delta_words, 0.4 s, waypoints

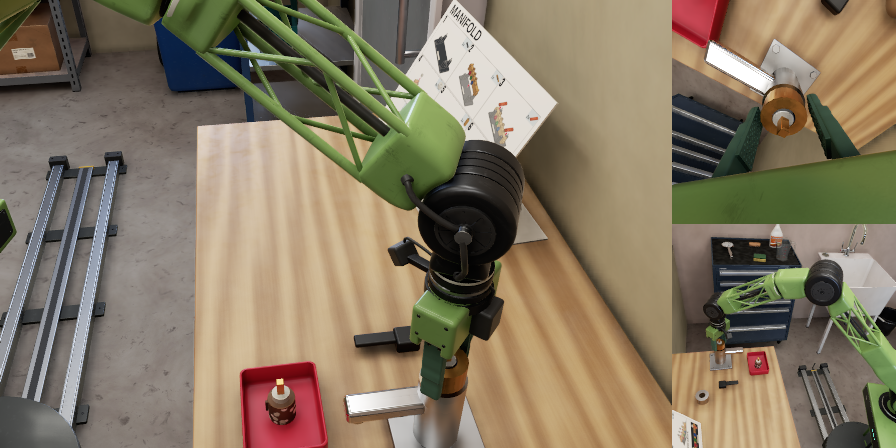R 125 612 494, 0 100 0, 57 0 82, 58. Camera 1616, 0 63 78, 100 0 0

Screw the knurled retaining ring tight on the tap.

R up 1 ccw 38
